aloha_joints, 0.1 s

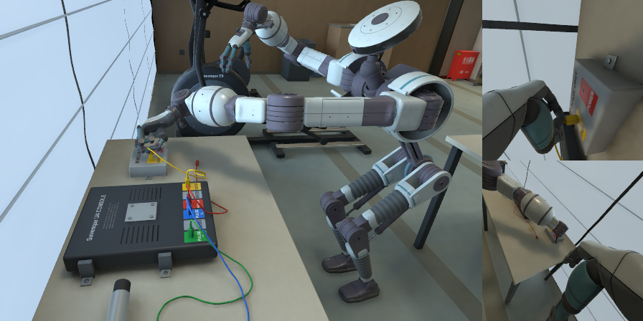R joints 126 82 -57 118 -80 81 -171, 603 -383 290, 0 0 -100, 87 50 0, 119, tips 21 -14 152, 30 130 154, 6 130 154. L joints 128 2 -104 57 31 -91 38, 1010 27 83, 13 83 -54, -99 9 -10, 0, tips 18 -54 131, 28 -62 134, 9 -56 78. Torso joints 270. Base. Camera 947 1106 635, -22 -85 -48, -97 22 5
[2.239, 0.039, -1.807, 0.995, 0.544, -1.580, 0.655, 0.00, 0.018, -0.054, 0.131, 0.028, -0.062, 0.134, 0.009, -0.056, 0.078, 2.199, 1.433, -1.000, 2.065, -1.395, 1.420, -2.980, 1.00, 0.021, -0.014, 0.152, 0.030, 0.130, 0.154, 0.006, 0.130, 0.154, 0.270, 0.000, 0.000, 0.000]

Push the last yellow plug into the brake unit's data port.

[2.238, 0.043, -1.810, 1.005, 0.544, -1.582, 0.653, 0.00, 0.029, -0.077, 0.115, 0.034, -0.037, 0.114, 0.009, -0.055, 0.078, 2.198, 1.433, -1.000, 2.065, -1.395, 1.420, -2.980, 1.00, 0.021, -0.014, 0.152, 0.030, 0.130, 0.154, 0.006, 0.130, 0.155, 0.270, 0.000, 0.000, 0.000]
